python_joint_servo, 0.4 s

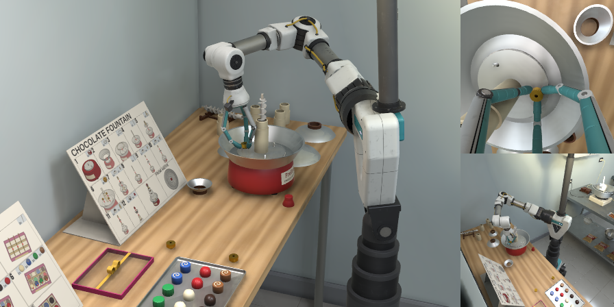R joints -34 112 44 114 -70 95 -94, 386 -324 126, -17 -4 -98, 66 -74 -8, 20, tips 0 -17 199, 13 8 199, -15 9 199. Torso joints 272. Base. Camera 480 1831 1078, -2 -91 -42, -100 2 0
arm.servo_j([-0.596, 1.949, 0.776, 1.986, -1.226, 1.658, -1.644])
arm.gripper.move(0.020)
arm.move_thumb(0.000, -0.017, 0.199)
arm.move_index(0.013, 0.008, 0.199)
arm.move_middle(-0.015, 0.009, 0.199)
torso.move(0.272)
base.move(0.000, 0.000, 0.000)

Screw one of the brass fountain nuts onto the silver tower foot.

arm.servo_j([-0.507, 1.816, 0.712, 1.975, -1.185, 1.620, -0.764])
arm.gripper.move(0.004)
arm.move_thumb(0.000, -0.008, 0.196)
arm.move_index(0.000, 0.001, 0.194)
arm.move_middle(-0.003, 0.000, 0.194)
torso.move(0.271)
